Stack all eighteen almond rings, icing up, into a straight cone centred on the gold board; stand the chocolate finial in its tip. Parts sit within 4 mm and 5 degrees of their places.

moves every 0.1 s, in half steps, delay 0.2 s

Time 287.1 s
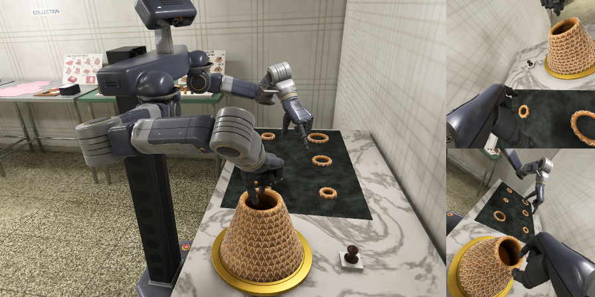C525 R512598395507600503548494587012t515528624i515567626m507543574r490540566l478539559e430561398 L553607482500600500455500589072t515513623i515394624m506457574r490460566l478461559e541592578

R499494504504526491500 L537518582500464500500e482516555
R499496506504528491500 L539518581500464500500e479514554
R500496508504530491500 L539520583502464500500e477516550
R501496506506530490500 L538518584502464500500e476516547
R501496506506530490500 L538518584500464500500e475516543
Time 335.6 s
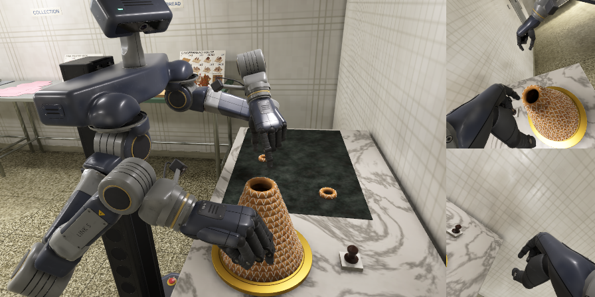C525 R505595343542590491588457481012t515528624i515567626m507543574r490540566l478539559e403612358 L518588422501600499475501597057t515502624i515404626m507457574r490460566l478460558e530589505

L515520603502496502500e483516606
L515524603e471532597
L515528601500496500500e460528603
L514532599500496500500e449530600
L514532599500496502500e441544583
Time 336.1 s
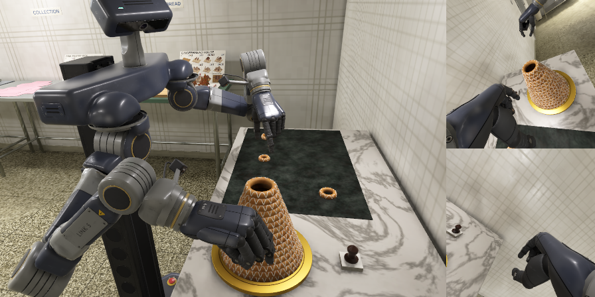C525 R505595343542590490588457481012t515528624i515567626m507543574r490540566l478539559e403612359 L523592453500600500472501596057t515502624i515404626m507457574r490460566l479460559e526594534

L514532597502496502500e434538581
L516534597502494500500e424528581
L516534599e419534568
L514532599500496500500e419538549
L516532597500494500500e415524552
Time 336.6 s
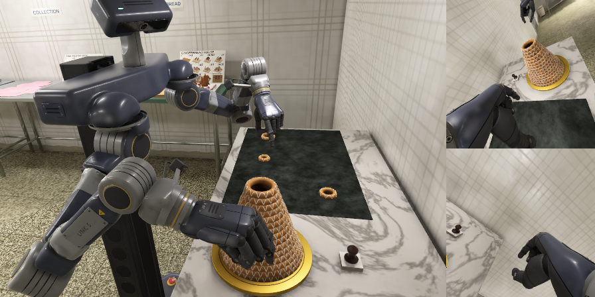C525 R505594343542590491588457481012t515528624i515567626m507543574r490540566l478539559e403612359 L528601480500600500467500594057t515502624i515404626m507457574r490460566l479460559e509604559

L516534597502494500500e418518543
L514534599502494500500e424524526
L514532597500496502500e428514525
L516532597500496502500e432500528
L516534597502494500500e440504518
